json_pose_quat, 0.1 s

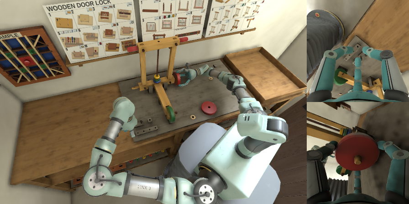R 609 -342 884, 43 90 -8, -17 -1 -98, 104, tips 0 -61 147, 52 29 146, -51 29 147. L 470 228 990, 0 0 -100, 71 71 0, 28, tips 0 22 146, 19 -11 146, -19 -11 146. Base. Camera 136 379 1780, 40 -39 -83, -68 -73 2
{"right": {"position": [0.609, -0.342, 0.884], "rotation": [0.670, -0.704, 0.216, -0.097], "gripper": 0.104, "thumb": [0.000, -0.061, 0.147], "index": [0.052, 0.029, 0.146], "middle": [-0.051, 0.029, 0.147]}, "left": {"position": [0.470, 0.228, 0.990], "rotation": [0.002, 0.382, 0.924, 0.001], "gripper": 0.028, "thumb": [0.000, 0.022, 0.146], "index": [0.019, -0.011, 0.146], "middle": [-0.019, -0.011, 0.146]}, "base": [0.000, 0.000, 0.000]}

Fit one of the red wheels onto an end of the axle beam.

{"right": {"position": [0.612, -0.335, 0.885], "gripper": 0.089, "thumb": [0.000, -0.044, 0.147], "index": [0.028, 0.015, 0.144], "middle": [-0.029, 0.017, 0.145]}, "left": {"gripper": 0.027, "index": [0.018, -0.010, 0.146]}}
